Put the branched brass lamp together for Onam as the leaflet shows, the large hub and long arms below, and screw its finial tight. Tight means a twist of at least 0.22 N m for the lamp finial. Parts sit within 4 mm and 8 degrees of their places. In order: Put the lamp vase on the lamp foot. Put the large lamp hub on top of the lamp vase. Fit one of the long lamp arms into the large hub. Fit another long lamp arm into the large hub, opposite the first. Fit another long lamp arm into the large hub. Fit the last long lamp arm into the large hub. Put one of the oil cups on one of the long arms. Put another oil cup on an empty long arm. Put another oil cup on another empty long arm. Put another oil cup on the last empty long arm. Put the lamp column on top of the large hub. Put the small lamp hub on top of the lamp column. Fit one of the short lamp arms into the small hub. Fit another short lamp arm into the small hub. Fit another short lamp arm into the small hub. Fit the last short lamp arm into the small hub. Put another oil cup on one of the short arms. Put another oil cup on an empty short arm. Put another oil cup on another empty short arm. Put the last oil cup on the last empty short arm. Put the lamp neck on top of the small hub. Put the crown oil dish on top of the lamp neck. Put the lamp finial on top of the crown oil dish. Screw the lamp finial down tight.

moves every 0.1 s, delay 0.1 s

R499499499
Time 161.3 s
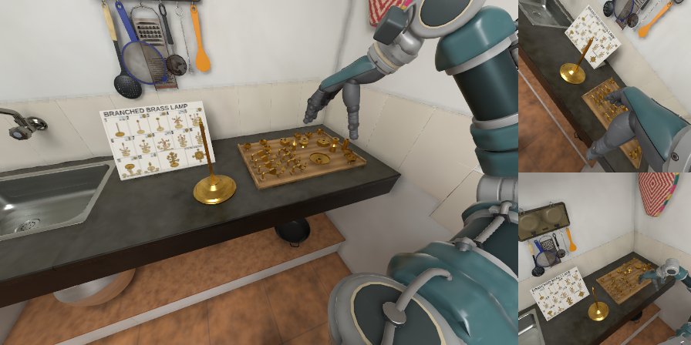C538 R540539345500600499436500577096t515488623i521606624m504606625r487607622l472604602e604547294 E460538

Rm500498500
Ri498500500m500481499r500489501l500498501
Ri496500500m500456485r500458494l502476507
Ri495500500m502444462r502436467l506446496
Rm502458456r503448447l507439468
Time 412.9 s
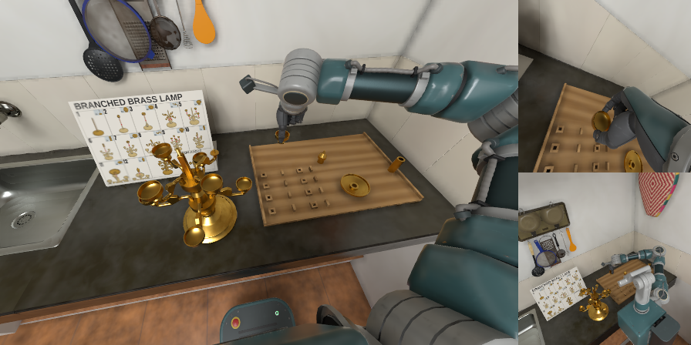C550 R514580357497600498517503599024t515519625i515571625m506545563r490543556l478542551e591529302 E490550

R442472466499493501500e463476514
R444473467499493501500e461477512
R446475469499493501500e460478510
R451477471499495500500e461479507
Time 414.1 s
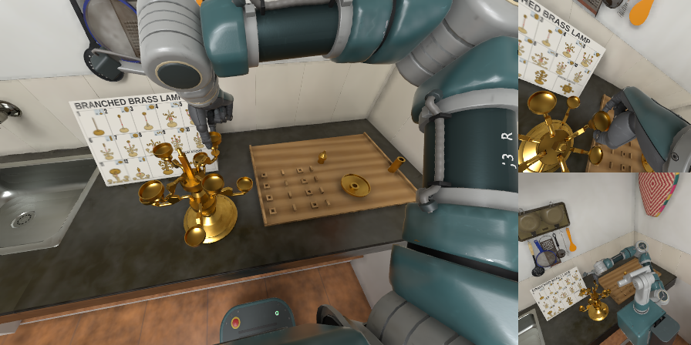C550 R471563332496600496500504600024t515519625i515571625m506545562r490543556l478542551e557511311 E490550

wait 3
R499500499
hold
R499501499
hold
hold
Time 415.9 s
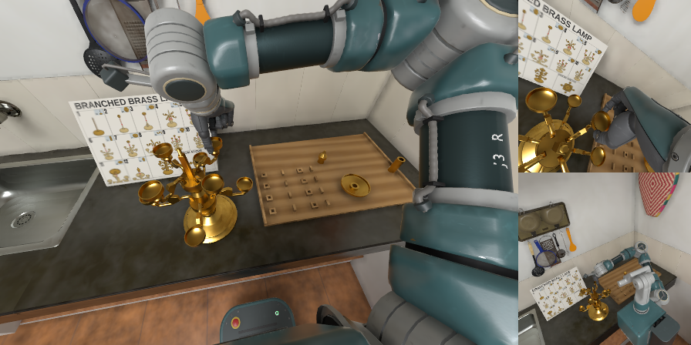C550 R471568332496600496500504600024t515519625i515571625m506545562r490543556l478542551e556513312 E490550

hold
hold
Rt501514497i501487497
Rt500505499i500496499
R499501499500500501500t500499500i500501500
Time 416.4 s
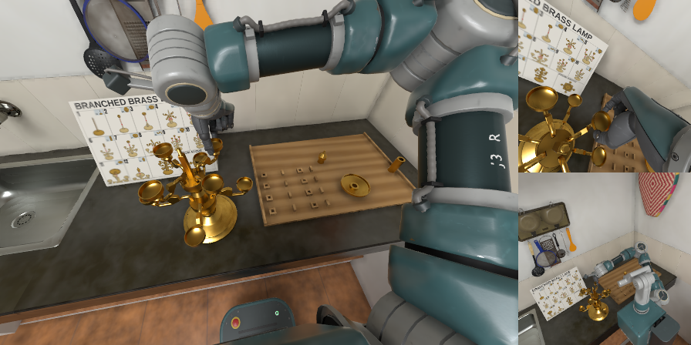C550 R471568332496600496500504600024t515519624i515571625m506545562r490543556l478542551e556513312 E490550

R499500499t500498500i501501500e503499499
R500499499t500498500i500501500
R500497499t500498500i500502500
R500492499t500495500i500506500m500500502r500499502l500499501
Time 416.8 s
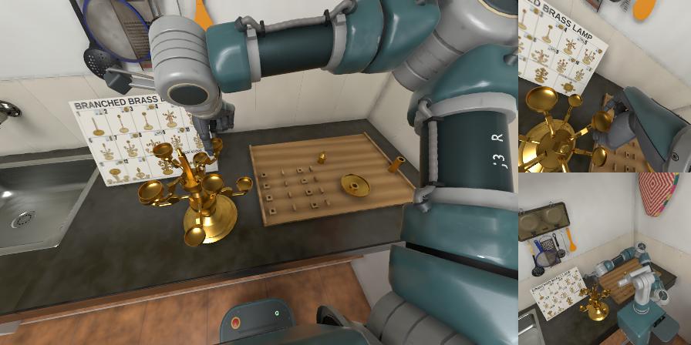C550 R471568332495600496500504600027t515517624i515574626m506545562r490543556l478542551e557512312 E490550

R504488499500500499500t500494500i500508500m500499506r500497503l501497503
R522494503501501500500t500496500i500506500m500498507r500498506l500499504
R543504507501503501500t500499500m500499507r500499504l500499503
R561513511500505502500m500500506r500500503l500500505e560519486
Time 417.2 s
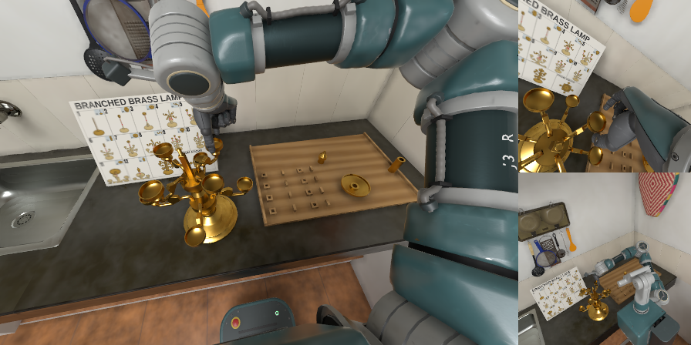C550 R478566333495600496501504600035t515512624i515581626m506543569r490540560l478540554e567514310 E490550

R566517512500505503500r500500502e565523479
R567518511501506503500r500500502l501500504e565528474
R566518510501506503500m500500501r500500502e562533469
R565518511501506503500r500500502e558534463
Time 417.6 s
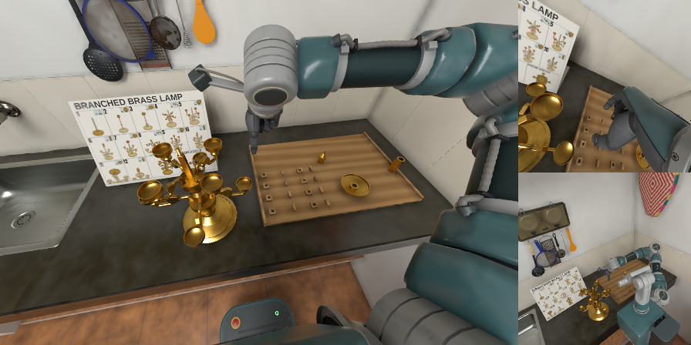C550 R504572338490599497509503600035t515512624i515581626m506544574r490540563l479539559e592524300 E490550

R566519512501507504500r500500502e554536457
R566519512501507504500r500500502e549538453
R567519511501507503500e542537450
R566518511501507503500e535535449
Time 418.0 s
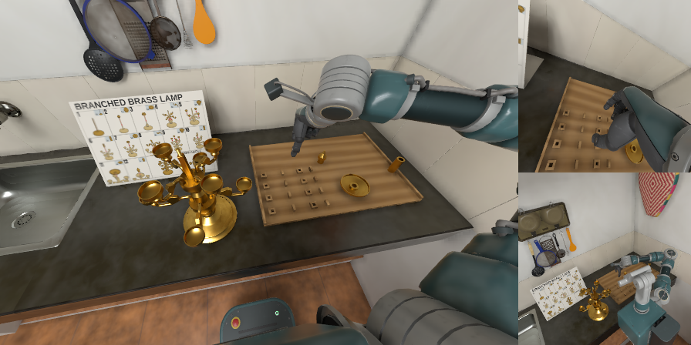C550 R531581344484599500518503598035t515512624i515581626m506543574r490540565l479539559e611539282 E490550

R566518511502507504500e527532449
R566518512502507504500
R566518512502507504500
R567518512502508503500
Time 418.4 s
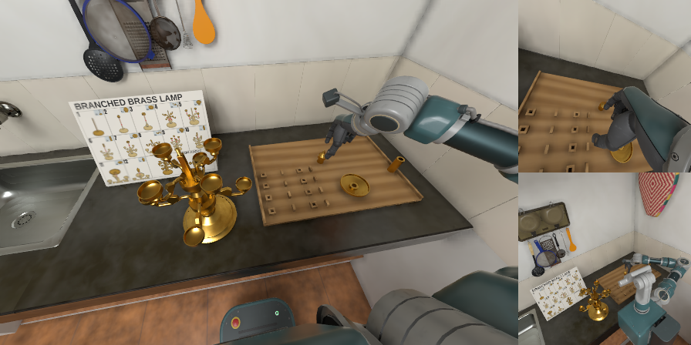C550 R558588349479598503527503596035t515512624i515581626m506543574r490540566l479539559e621551262 E490550

R567518511502508503500
R566518511502507503500
R566518511502507503500
R566518512502507503500
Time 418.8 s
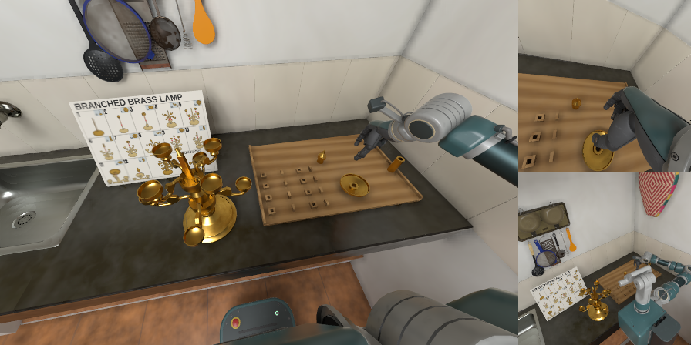C550 R582595354475597507535502593035t515512624i515581626m506543574r490540566l479539559e623556252 E490550

R565518512502507503500e500507490
R563517511503506503500
R559516510503505502500
R552515508502505502500
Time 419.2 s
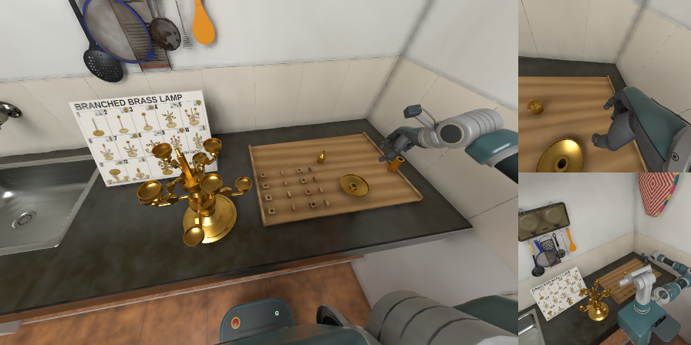C550 R612604359471595513544502590035t515512624i515581626m506543574r490540566l479539559e623559248 E490550

R544512507502504501500
R536510506501503501500
R528508504501503500500
R517508502501502500500
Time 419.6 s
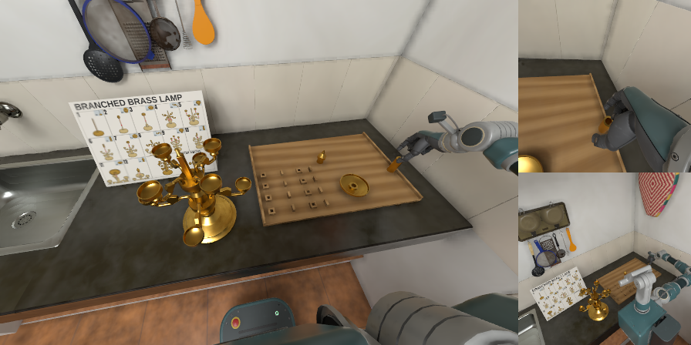C550 R630609362469594516549501587035t515512624i515581626m506543574r490540566l479540559e622557251 E490550

R507508500
R502505499
R499502499
hold
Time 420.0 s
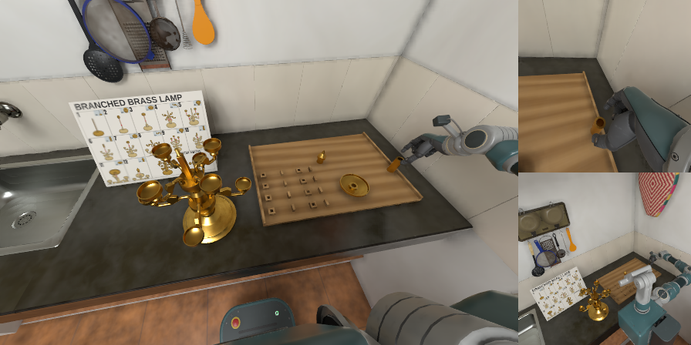C550 R633612363470594517550501587035t515512624i515581626m506543574r490540566l479539559e622557252 E490550

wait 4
R498498498
hold
hold
hold
R498504499t500505500i500495500
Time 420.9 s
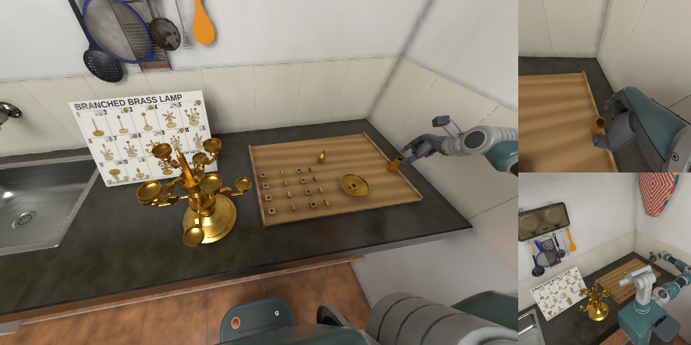C550 R633612363470594517550500587035t515512624i515581626m506543574r490540566l479540559e622557252 E490550

R498509499
R498512499i500495500
R498511498t500504500i500494500
R498507498t500504500i500494500
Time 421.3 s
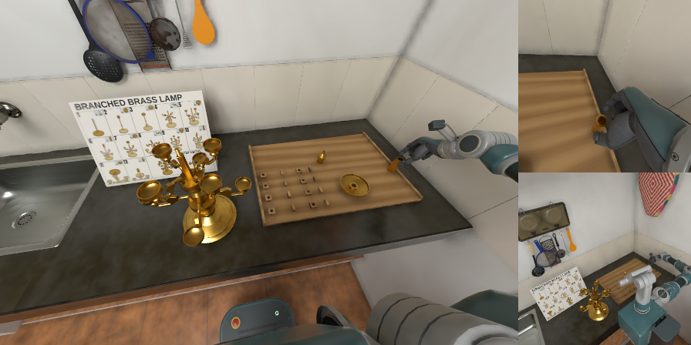C550 R633616363470594517550501587027t515517624i515575626m506543574r490540566l479539559e622557252 E490550

Rt500504500i500494500
Rt500504500i500494500
Rt500504500i500494500
Rt500504500i500494500
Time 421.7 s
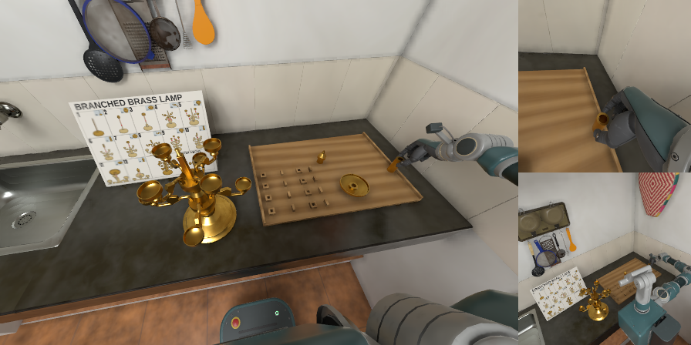C550 R633617363470594517550500587019t515522624i515568626m506543574r490540566l479539559e622557252 E490550

Rt500505500i500494500
Rt500505500i500499500
Rt500505500
Rt500502500i501495499
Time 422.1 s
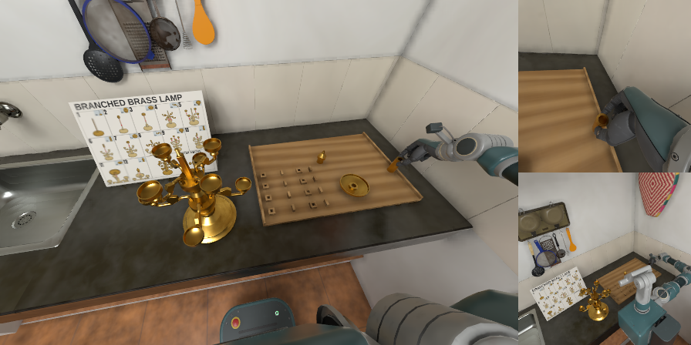C550 R633617363470594517550500587013t515527625i515566626m506543574r490540566l479540559e622557252 E490550

Rt501506498i502487497m500500499r500500499l500500499
Rt501511497i503482495m500500497r500500497l500500497
Rt501514496i502484495
Rt502516496i502485495m500500497r500500497
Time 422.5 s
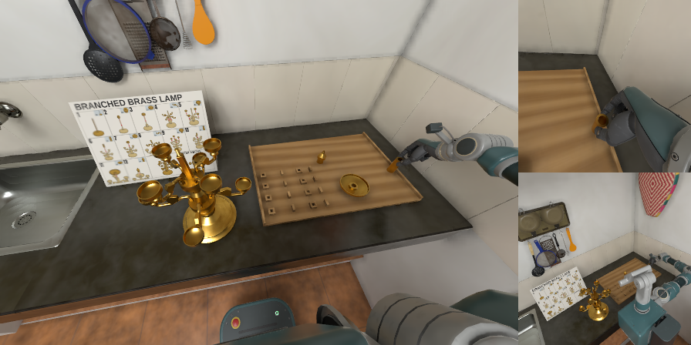C550 R633617363470594517550500587012t515526624i516562626m506544572r490540564l479540557e622557252 E490550

Rm500500497r500500497l501501498
Rm500500497l501501498
R499494499m500500497r500500497l501501498
R499486499m500500497r500500497l500500498
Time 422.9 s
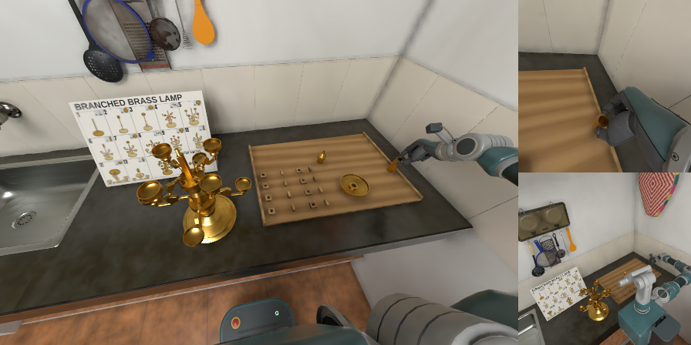C550 R633617363470594517550501587011t515526624i516562625m507544569r490540561l479540555e622557252 E490550

R493473497
R483460494m500500497r500501498l500500498e500507491
R468452490
R454453486
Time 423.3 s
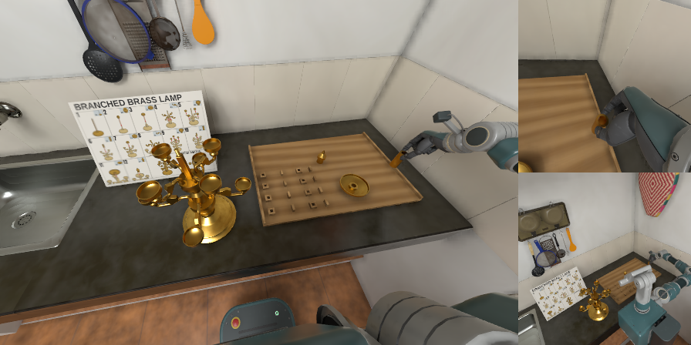C550 R627603361470594517550500587011t515527624i516562625m507544565r491541558l479541552e622559248 E490550

R443461483m500501498r499501499l500501499
R438467482
R435471482
R434473481r500501499
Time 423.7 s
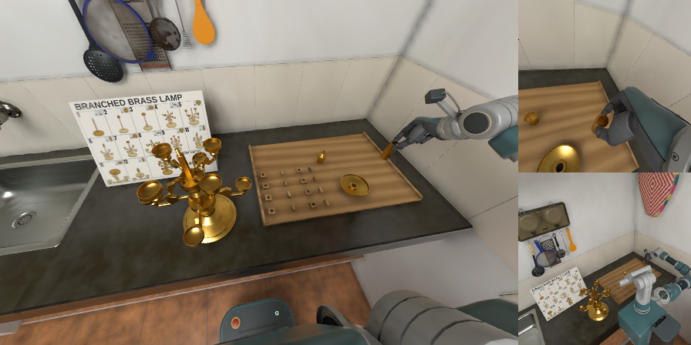C550 R603589355470594517550500587012t515527624i516562625m507545563r490542557l478542552e623560245 E490550

R434474481
R434475481
R433475481
R433475481
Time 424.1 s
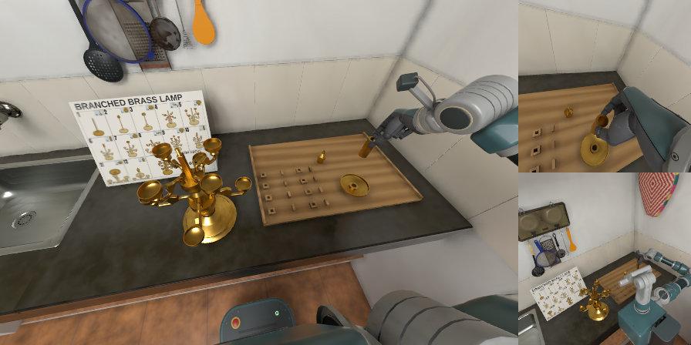C550 R577579348470594517550500587012t515527624i516562625m507545563r490542556l478542551e623556251 E490550

R433475481
R433475481498499500500
R433474480e486469544
R433474480e480462546
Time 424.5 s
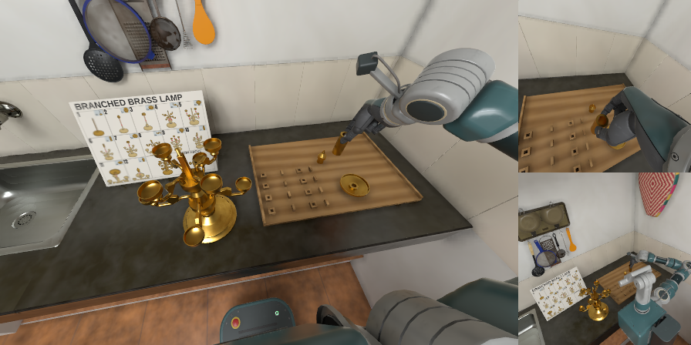C550 R551569341470594516550501587012t515527624i516562625m507545563r490542556l478542551e619547267 E490550

R434474480
R434475480
R434474481
R434474481e453453540
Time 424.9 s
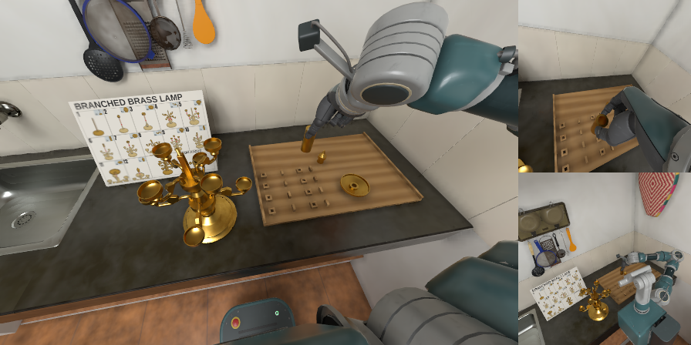C550 R524558333470594516550501587012t515527624i516562625m507545563r490542556l478542551e605528286 E490550

R435475481t503515496r500501499e448453533
R435474481e443455527
R435475481e440460522
R435475481e438463517
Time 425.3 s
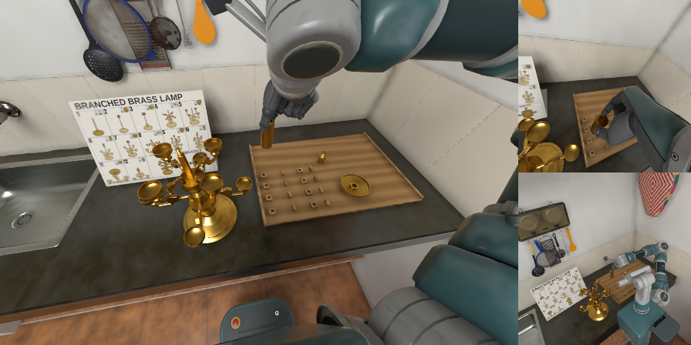C550 R498548326470594515550502587012t516527624i516562625m507545563r490543556l478542551e582509299 E490550

R437476481e439467510
R440477481e442464497
R445481483e448468490
R451484484e453477492
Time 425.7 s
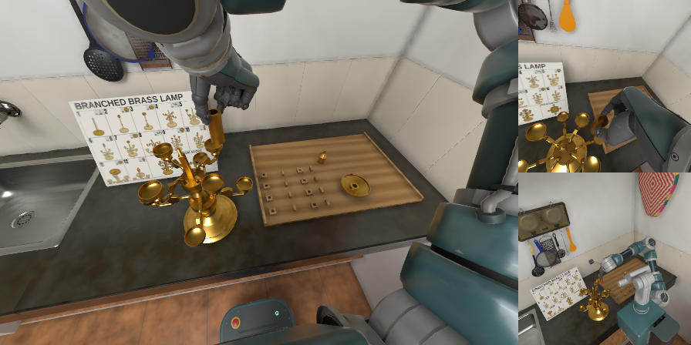C550 R474539319470594515550502587012t516527624i516562625m507545563r490543556l478542551e558495299 E490550

R459491487499500500500e460488497
R467498491
R478505494
R489508495
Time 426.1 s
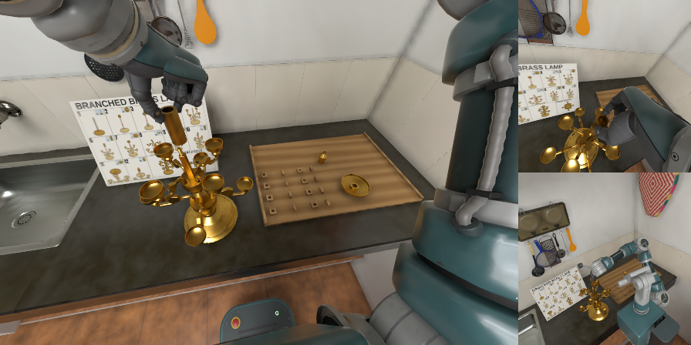C550 R461538316471594514550502587012t516527624i516562625m507545563r490543556l478542551e544491298 E490550

R497508497
R500505498
hold
R499500499
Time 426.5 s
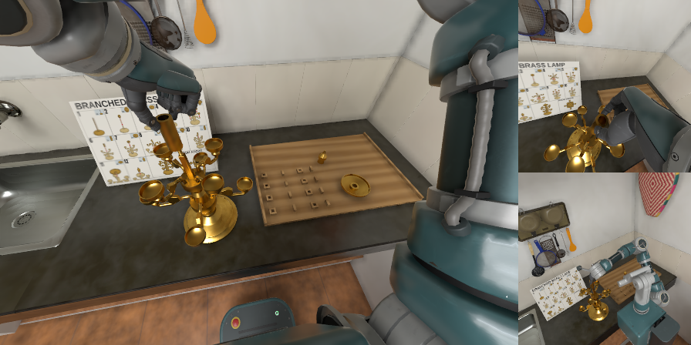C550 R460540315470594514550503587012t516527624i516562625m507545563r490543556l478542551e543492299 E490550

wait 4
R499500498
hold
R500500498
hold
hold
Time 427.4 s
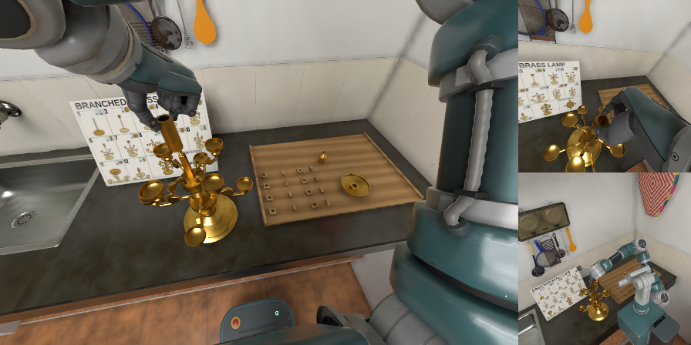C550 R460541315470594514550503587012t516527624i516562625m507545563r490543556l478542551e543492299 E490550

hold
R498501498501500498500
R498502498502500496500
R498506498
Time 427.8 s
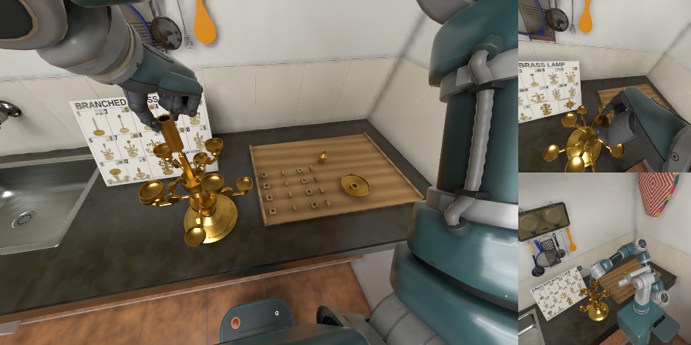C550 R460541315472595515550501587012t516527624i516562625m507545563r490543556l478542551e541492298 E490550

R498510499t500515496
R499512499
R500511499
R500508498
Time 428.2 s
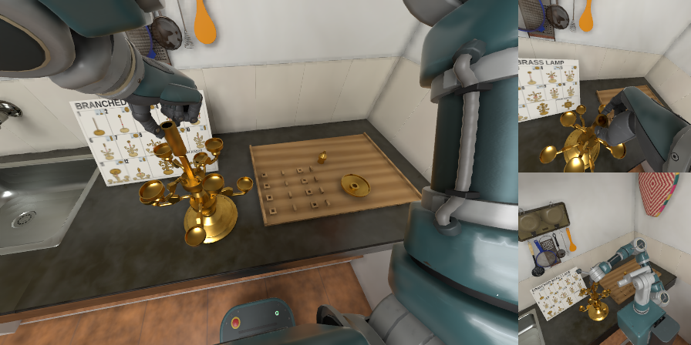C550 R460545315473595516550499587012t515527624i516562625m507545563r490543556l478542551e540493300 E490550

R499506498
R499504498
hold
hold
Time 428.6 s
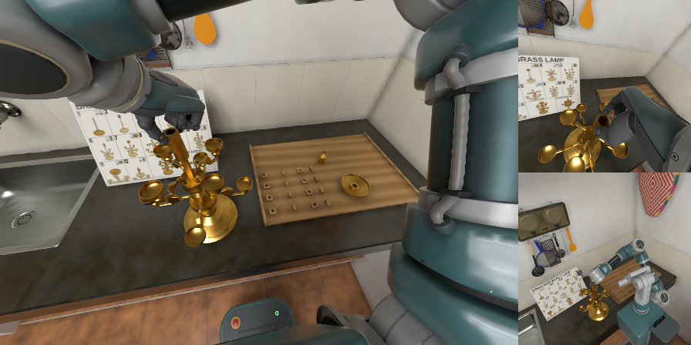C550 R460548315473595516550499587011t515527624i516562625m507545563r490543556l478542551e540493300 E490550

hold
R499506499
R499515499
R499524499t503515496e496506505
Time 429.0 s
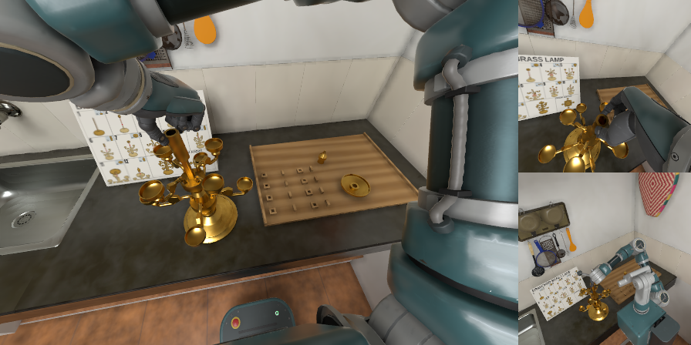C550 R460550315473595516550499587011t515527624i516562625m507545563r490543556l478542551e540494301 E490550

R499527498
R499525498
R499520498
R499514499
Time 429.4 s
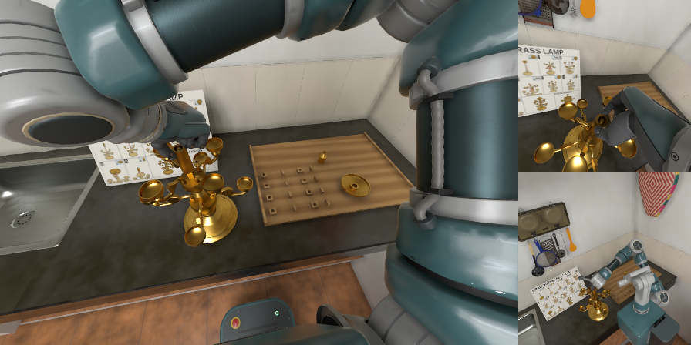C550 R460560315473595516550499587012t516527624i516562625m507545563r490543556l478542551e537497304 E490550

R499510498
R499507498
R499506499
R499503499
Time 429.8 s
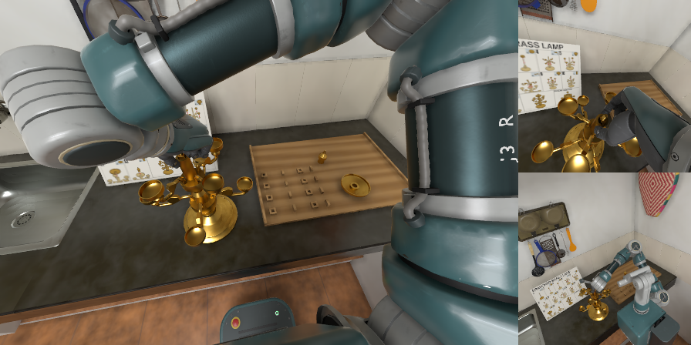C550 R460564315474595516550499587012t516527624i516562625m507545563r490543556l478542551e536498305 E490550

hold
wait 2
R499501499500500501500t500508498i501493498
Rt500501500i500500501
Rt500499500i500501500
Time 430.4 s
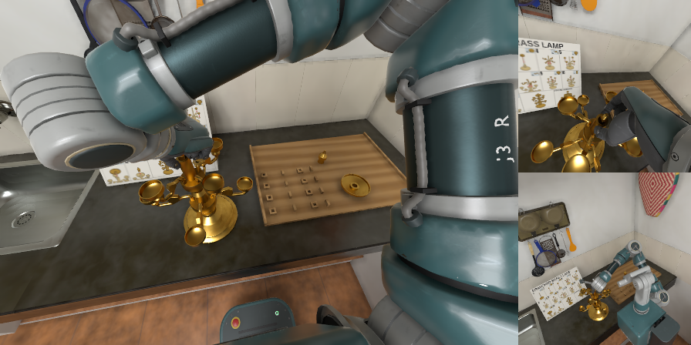C550 R460565315473595516550500587012t516526624i516562625m507545563r490543556l478542551e537499305 E490550

R500500498501500500500t500498500i500501500
R500500498501500501500t500498500i500502499
R502498497t500498500i500503500
R506496495500500500500t500493500i500510500m500499504r500498504l500499502
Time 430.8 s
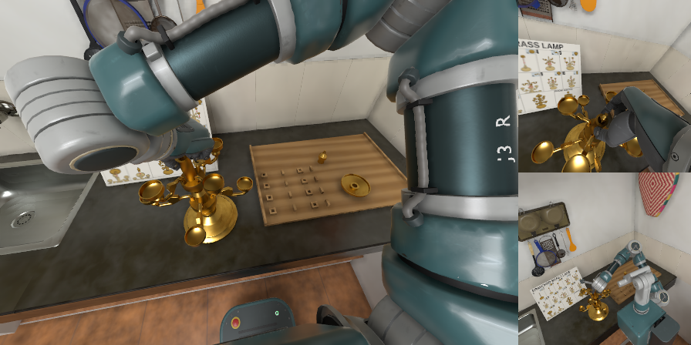C550 R460565315472595517550499587015t516524625i515564626m507545563r490543556l478542551e537498305 E490550

R512492492499500498500t500488500i500514500l500498505
R526486486t499485500i499517500m500500506r500498507l500499504
R540481484t499491500i500511500m500500506e541491489
R553485496499500498500m500500506r500499504l500500502e557498490
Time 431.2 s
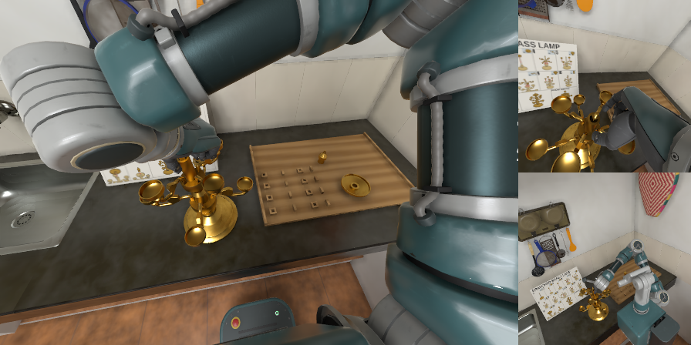C550 R465562312473595516550500587033t516513625i515578626m507544567r490541560l478540555e543497303 E490550

R559495512498500497500m500500505r500500502
R557507530498501496500r500500502
R551515541498501496500r500500502l500500502
R545520547498500496500
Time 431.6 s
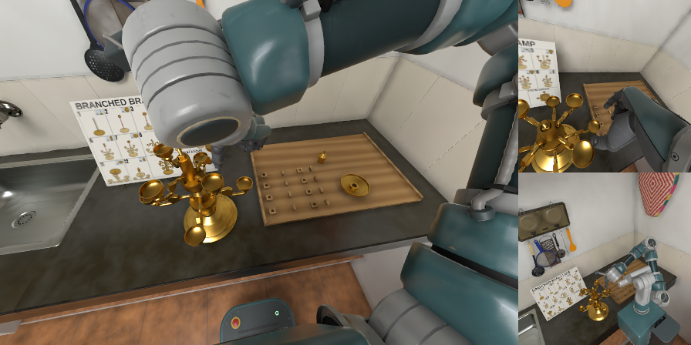C550 R490560319476596514550500587040t515509625i515584626m507544574r490540565l478540557e572504301 E490550

R542523547498500496500e545533496
R544524544498500495500l501499501e541531492
R548525539498500495500e540531488
R552527533498500496500e541533484
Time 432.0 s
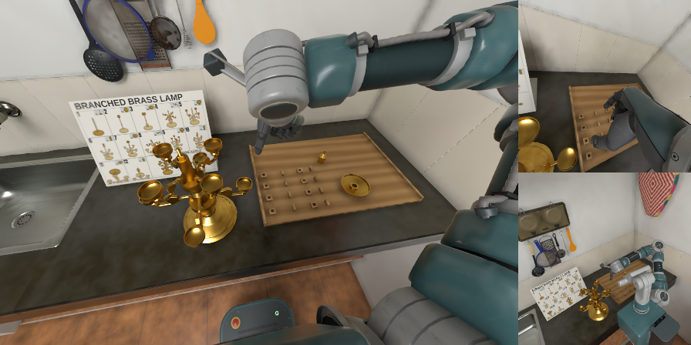C550 R509570337482598510549501587040t515509625i515584626m507544574r490540566l478539559e589517298 E490550

R556529526498501496500e540533479
R558529518499501495500e540533474
R560529510499500495500e539534468
R560528502498500496500e539536462
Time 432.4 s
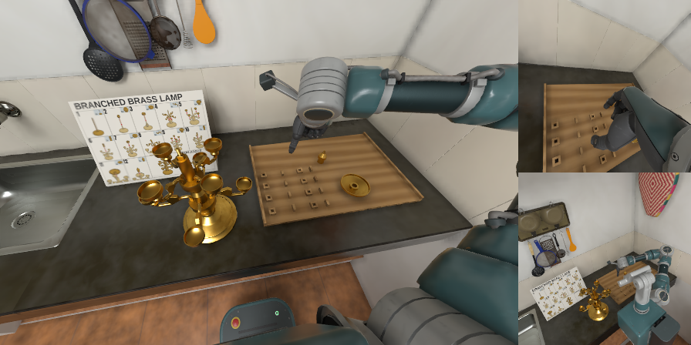C550 R533582347488599507550501587040t515509625i515584626m507544574r490540566l479539559e605530288 E490550

R561529496498500496500e534536458
R560529493498500495500
R559530491498500495500
R554532491498501496500
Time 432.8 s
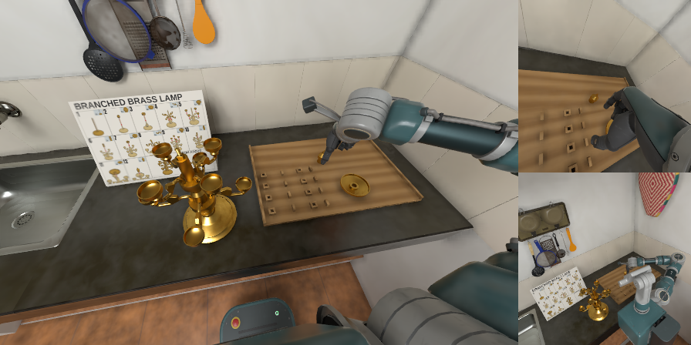C550 R558594346493600503549501587040t515509625i515584626m507544574r490540566l479539559e617545271 E490550

R549534491498501497500
R539534493499500497500
R530533494499500497500
R519530496
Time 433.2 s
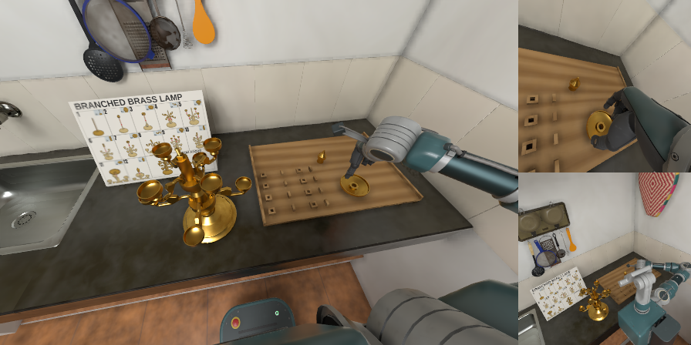C550 R576606343497600500550501587040t515509625i515584626m507544574r490540566l479539559e621554260 E490550

R511526497
R504520498500500499500
R501514498
R499507499
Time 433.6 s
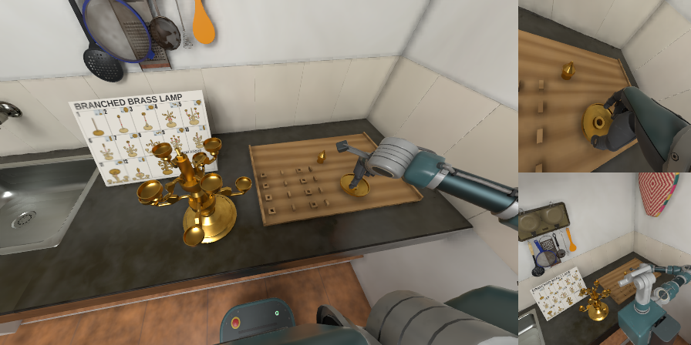C550 R582618342499600499550501587040t515509625i515584626m507544574r490540566l479539559e622556256 E490550

R499503499
hold
hold
hold
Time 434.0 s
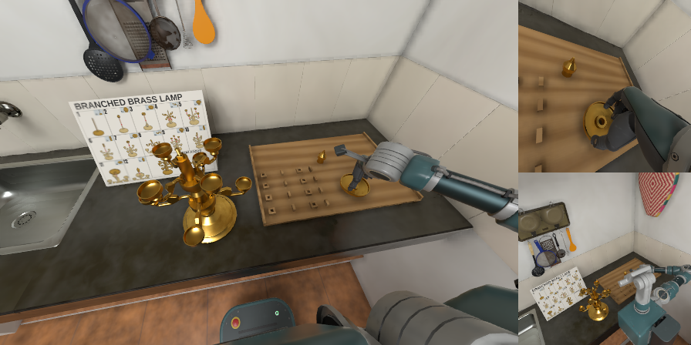C550 R582620342499600499550501587040t515509625i515584626m507544574r490540566l479539559e622556257 E490550

Rt500499500i500503499m499500501
Rt500488500i500515497m499504513r499500506l500500502
Rt500472495i502526493m498526534r498509529l501500515
Rt500462486i505535487m498564537r496544547l497520540
Rt501469484i505530485m499578520r496583534l492562539
Rt498481487i504520488m500557502r497574513l489583509
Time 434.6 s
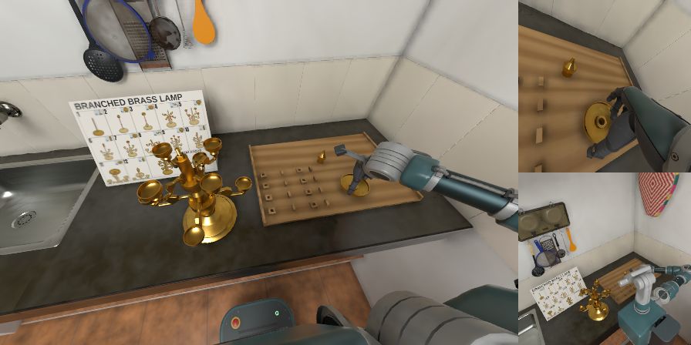C550 R582620342499600499550501587096t515477618i518615616m504584615r487562607l478545589e622556257 E490550

Rt500492493i502510493m500526494r501549491l492563488
Rt500496496m500511495l499527483
Rr502509494l501508492
Rt492505504i503498502m500498502r499498502
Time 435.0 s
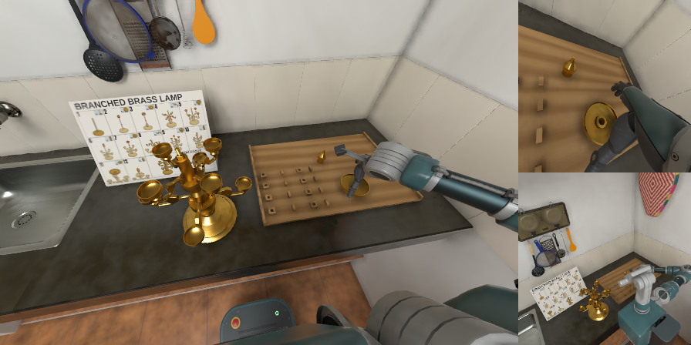C550 R582620342499600499550501587096t515464607i521630607m504626610r487627607l468620589e622556257 E490550

Rt493511508m500498502r498498502
Rt496514509m500498502r498498503
Rt499513508i501498502m500498502r499498502
Rt499510506i500498502r500498502
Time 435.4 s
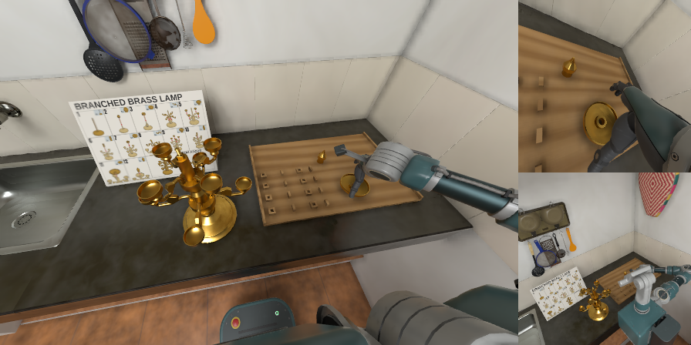C550 R582620342499600499550501587096t509473614i524628609m504627611r485627608l470624585e622556257 E490550

Rt499507504i500498502m500498502r500498502
Rt498507503i500498502m500498502r500498502
Rt498507503i500498502m500498503r500498502
Rt498505502i500498502r500498502
